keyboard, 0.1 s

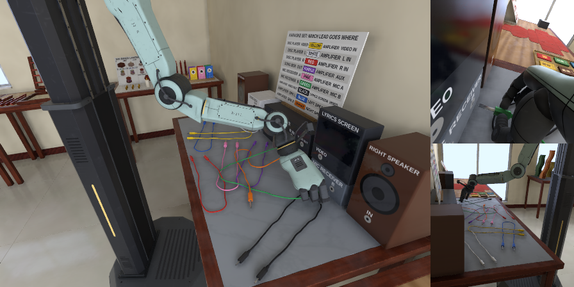R 285 489 503, 35 94 4, 13 -1 -99, 2, tips 22 41 128, 25 68 131, 8 55 75, -14 52 67. Base. Camera 1310, -3 49 87, 100 6 0

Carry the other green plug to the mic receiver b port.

> d3 f1 w1 x2
